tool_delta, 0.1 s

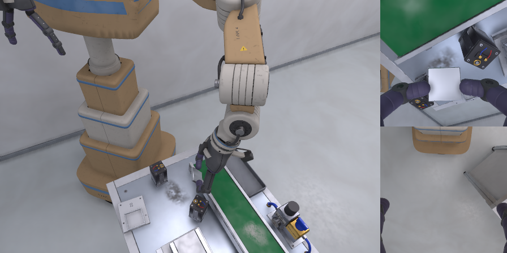R -389 345 571, 0 100 0, 96 0 -29, 126, tips 0 -74 146, 0 74 147. L 42 547 308, -30 96 -1, 2 0 -100, 31, tips 0 25 130, 0 -22 131. Camera 1461, 3 75 66, 100 -4 0

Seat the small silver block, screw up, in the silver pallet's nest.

R500500500 L506496498495485488485t500496498i500507497
